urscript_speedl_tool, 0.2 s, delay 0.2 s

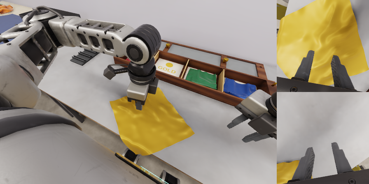R 292 314 104, 1 100 0, 50 0 -86, 34. L 9 322 209, 0 100 0, 28 0 96, 34. Base. Head 28 52. Camera 408, 0 79 62, 100 0 0

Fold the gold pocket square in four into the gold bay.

speedl(in_tool([0.000, 0.000, 0.000, 0.00, 0.00, 0.00]), a=5) # right
rq_move(175) # right
speedl(in_tool([0.000, 0.000, 0.000, 0.00, 0.00, 0.00]), a=5) # left
rq_move(176) # left
set_base([0.000, 0.000, 0.00])
set_head([0.00, 0.00])
